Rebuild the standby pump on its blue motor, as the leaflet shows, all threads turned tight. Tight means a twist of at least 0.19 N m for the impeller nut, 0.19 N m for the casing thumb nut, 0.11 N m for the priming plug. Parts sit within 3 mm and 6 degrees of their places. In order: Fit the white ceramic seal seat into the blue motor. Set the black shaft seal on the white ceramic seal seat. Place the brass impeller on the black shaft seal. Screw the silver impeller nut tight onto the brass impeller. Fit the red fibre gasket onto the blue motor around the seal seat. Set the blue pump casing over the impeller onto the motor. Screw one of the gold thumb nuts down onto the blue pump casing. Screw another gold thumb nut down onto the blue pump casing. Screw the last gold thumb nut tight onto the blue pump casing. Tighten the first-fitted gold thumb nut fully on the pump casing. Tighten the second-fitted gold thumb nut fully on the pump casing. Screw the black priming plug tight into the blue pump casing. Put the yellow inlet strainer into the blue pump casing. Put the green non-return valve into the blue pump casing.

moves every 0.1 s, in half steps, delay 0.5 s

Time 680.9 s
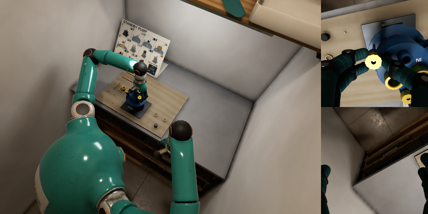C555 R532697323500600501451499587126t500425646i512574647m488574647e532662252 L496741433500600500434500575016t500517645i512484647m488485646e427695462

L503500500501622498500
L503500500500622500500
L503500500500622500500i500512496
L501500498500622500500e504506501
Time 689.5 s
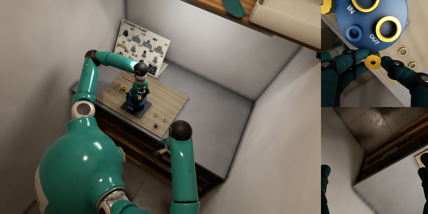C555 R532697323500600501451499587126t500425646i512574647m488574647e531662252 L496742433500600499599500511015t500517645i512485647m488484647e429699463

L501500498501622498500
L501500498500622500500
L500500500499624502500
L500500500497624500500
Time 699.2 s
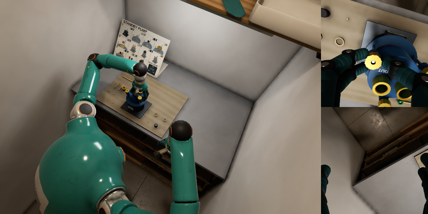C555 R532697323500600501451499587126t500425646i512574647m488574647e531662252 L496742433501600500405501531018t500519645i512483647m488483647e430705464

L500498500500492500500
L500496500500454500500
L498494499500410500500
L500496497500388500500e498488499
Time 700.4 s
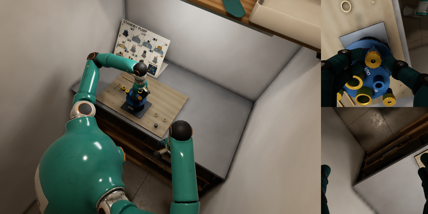C555 R532697323500600501451499587126t500425646i512574647m488574647e531661252 L496741433500600500427500431027t500522645i512479647m488478647e430703464

L502500501500386500500e497488497
L500502503500386500500
L500500503498384499500i500498500
L502500501498384499500
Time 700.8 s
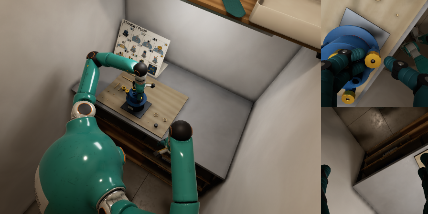C555 R532697323500600501451499587126t500425646i512574647m488574647e531662252 L496741432501600500515500401026t500522645i512479647m488479646e430701463

L502500501500384500500
L502500501500384500500e500490497
L499500502500384500500
L499500502500384500500
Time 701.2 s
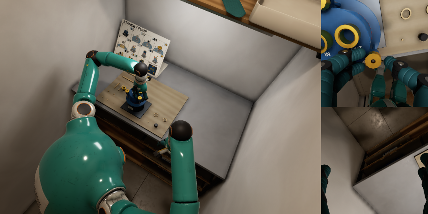C555 R532697323500600501451499587126t500425646i512574647m488574647e531662252 L496741433500600500584500446027t500522645i512479647m488479647e429699463

L499500502500384500500
L499500502498384499500
L499500502498384499500e493488497
L497502500499384502500
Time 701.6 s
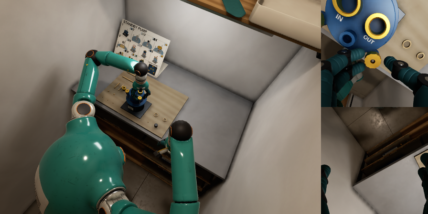C555 R532697323500600501451499587126t500425646i512574647m488574647e531662252 L497741433500600500596500529027t500523645i512478646m488479647e429697463

L498504499499392502500t500496500i500504500m500504500
L500506500500432500500t500496500m500505500
Lt500496500i500505500
Lt500501500i500505500m500505500
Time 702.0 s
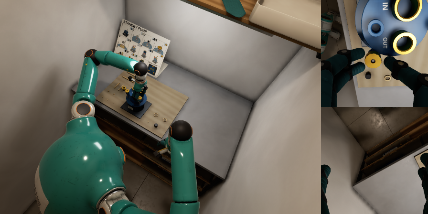C555 R532697323500600501451499587126t500425646i512574647m488574647e531662252 L496741434501600500541500591027t500523645i512478646m488479647e428696462

Li500505500m500505500
Lt500499500i500501500m500501500
L499500502t500493498i500502498m500503498
Lt500488496i500505497m500506497
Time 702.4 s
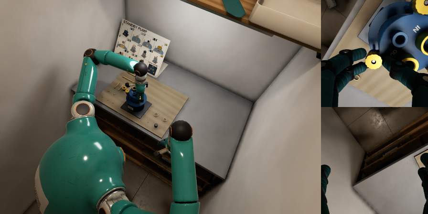C555 R532697323500600501451499587126t500425646i512574647m488574647e531662252 L496742433500600500491500600019t500519645i512482646m488482647e427695462

L499500502500506500500t500486495i500509497m500509496
L500500500500544500500t500488495i500509497
L501498498500584500500t500489496m500510497
L501498498500604500500
L501500498500608500500e503500500
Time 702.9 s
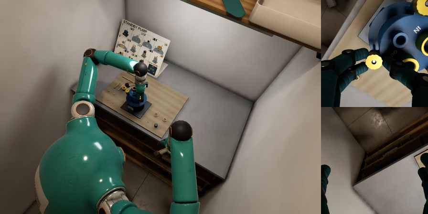C555 R532697323500600501451499587126t500425646i512574647m488574647e531662252 L496742433500600500491500600017t500518645i512483646m488484647e427695462

L501500498500608500500
L501498498500608500500
L501498498501610498500
L500500500501608498500
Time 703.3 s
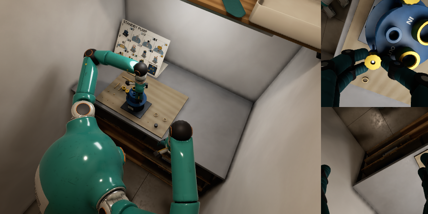C555 R532697323500600501451499587126t500425646i512574647m488574647e531662252 L496742433500600500532500595016t500517645i512484646m488484646e428697463

L498500499500608500500t500491496i500508497m500508497
L500498497500608500500t500493497i500506498m500506497e503500500
L500498500500608500500t500492497
L500498500501610498500t500490497i500507498m500507498
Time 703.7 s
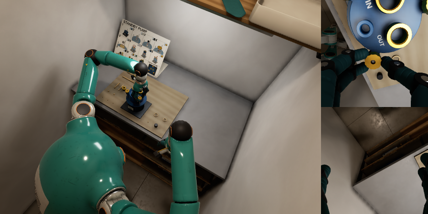C555 R532697323500600501451499587126t500425646i512574647m488574647e531662252 L497742433500600499590500543016t500517645i512484646m488484646e429698463

L498498499501608498500t500490496i500508497m500508497
L498498499500608500500t500488496i500509497m500509497
L498500499500608500500
L502502501500602500500e503502500
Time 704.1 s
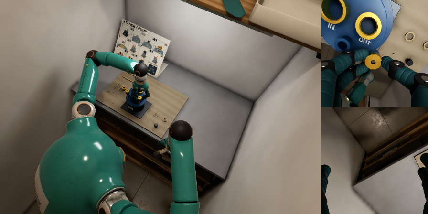C555 R532697323500600501451499587126t500425646i512574647m488574647e531662252 L496742433500600499594500466016t500517645i512484646m488484646e429698463

L502504501500566500500m500506498
L502502501i500511496
hold
hold
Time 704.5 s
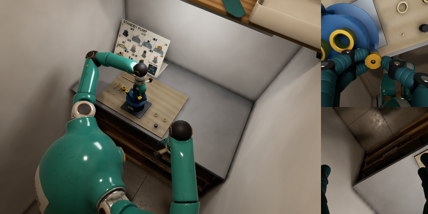C555 R532697323500600501451499587126t500425646i512574647m488574647e531662252 L496742432500600500541500409014t500516645i512483646m488486646e429700463

L503502500500538500500t500483492i500516494m500511496
L502502501500570500500t500475486i500522490m500518492
L502502501500554500500t500474486
L503500500500522500500t500474486i500523490m500519492
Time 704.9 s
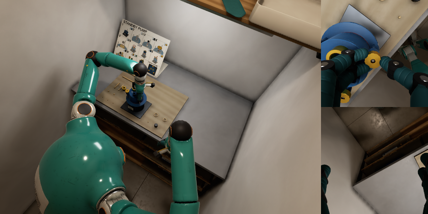C555 R532697323500600501451499587126t500425646i512574647m488574647e531662252 L496742432501600500503500400014t500516645i512484646m488486646e429700463

Lm500518492
hold
L503500500500506500500
L503500500500538500500
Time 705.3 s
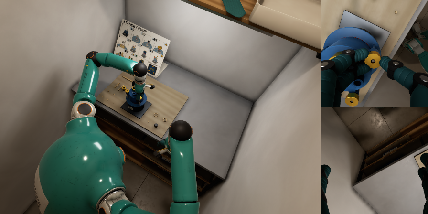C555 R532697323500600501451499587126t500425646i512574647m488574647e531662252 L496742433501600500473500404012t500515644i512484646m488487645e429701464

L503500500500566500500
L503502500500550500500
L501500498498520499500
hold
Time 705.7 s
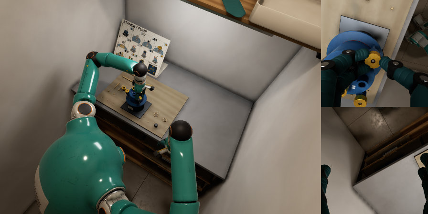C555 R532697323500600501451499587126t500425646i512574647m488574647e531662252 L496742433500600500468500405012t500515644i512485646m488487645e430701464

hold
L503500500499538502500
L503500500500570500500e500500500
L501500498500554500500
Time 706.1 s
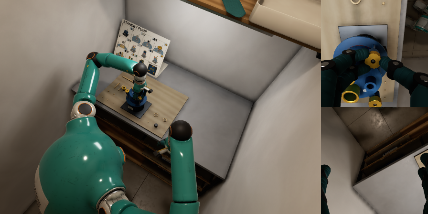C555 R532697323500600501451499587126t500425646i512574647m488574647e531662252 L495742433500600500439501421012t500515644i512485646m488487645e430702464

L501500498500522500500
hold
hold
L501500498500538500500
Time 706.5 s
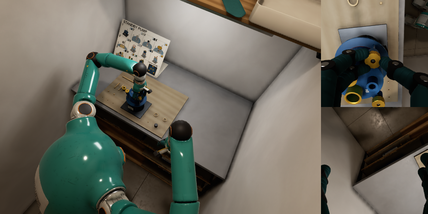C555 R532697323500600501451499587126t500425646i512574647m488574647e531662252 L495742433500600500426500433012t500515644i512485646m488488645e429702464

L501500498500570500500
L501500498500556500500
hold
Li500523489m500516493
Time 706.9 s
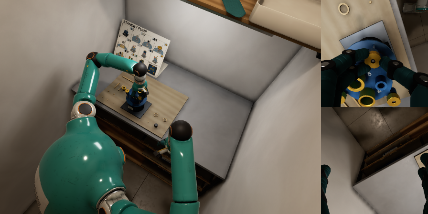C555 R532697323500600501451499587126t500425646i512574647m488574647e531662252 L495742433500600500416500446012t500515644i512485646m488488645e429702464

hold
L503500497499508502500
L503500497499540502500
L501500498500568500500
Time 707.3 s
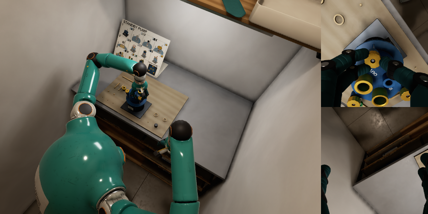C555 R532697324500600501451499587126t500425646i512574647m488574647e531662252 L495742433501600500403501477012t500515644i512484646m488488645e430703464

L501500498500554500500
hold
hold
Li500526488m500514494
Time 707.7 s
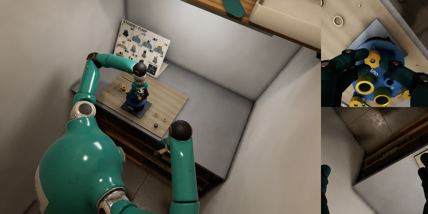C555 R532697323500600501451499587126t500425646i512574647m488574647e531662252 L495742433500600500402500482012t500515644i512484646m488488645e430704464

L501500493500502500500t500480490i500520492m500510496
Lt500493497i500507498m500503499
Lt500501500i500499500m500499500
Lt500502500i500498500m500498500
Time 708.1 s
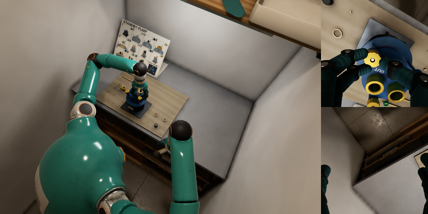C555 R532697324500600501451499587126t500425646i512574647m488574647e531662252 L495742434500600500401500512012t500515644i512483646m488490645e430705464

Lt500503500i500497500m500497500
Lt500503500i500497500m500496500
hold
Li500499500
L500500497500492500500
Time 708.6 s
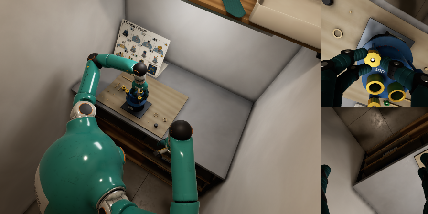C555 R532697324500600501451499587126t500425646i512574647m488574647e531662252 L495742434501600500401501512015t500517645i512482647m488488645e430705464

L500498497500450500500m500500499e497488500
L501496496498406499500
L501496496498384499500m500501499
L500500497499380502500
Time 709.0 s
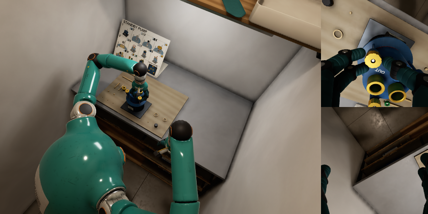C555 R532697323500600501451499587126t500425646i512574647m488574647e531662252 L496742433501600500401500513022t500520645i512479647m488484646e430705464

L501498498500380500500m500502500
L501500498500380500500m500503499e494488498
L498504499498380499500m500504499
L501504498498388499500t500497501i500504500m500498501
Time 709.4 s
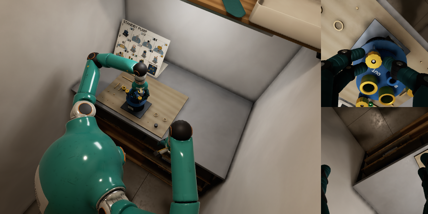C555 R532697323500600501451499587126t500425646i512574647m488574647e531661252 L496741432501600500406501467023t500520645i512479647m488483645e430703464

L501504498500430500500i500505500
L501502498500474500500t500496500i500505500m500498501
Lt500495500i500505500
Lt500495500i500500499
